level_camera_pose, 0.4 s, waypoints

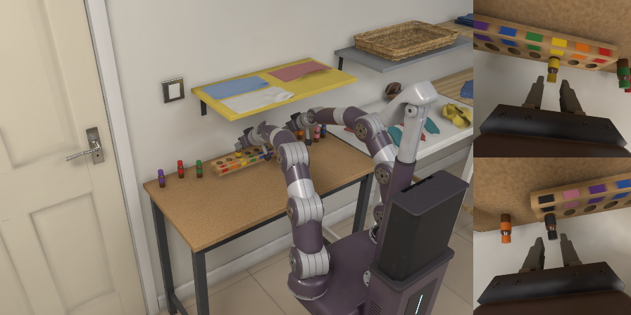R 203 920 1643, -43 63 64, -83 -1 -55, 33. L 6 920 1519, -42 64 64, -84 -1 -54, 33. Base. Camera 1027, -1 54 84, 100 2 0
R551730661457563564417499445033 L502730630458564564416499446033 B500500500

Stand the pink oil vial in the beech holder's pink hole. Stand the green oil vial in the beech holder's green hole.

R551730660457563564417499445033 L501730629458564564416499445033
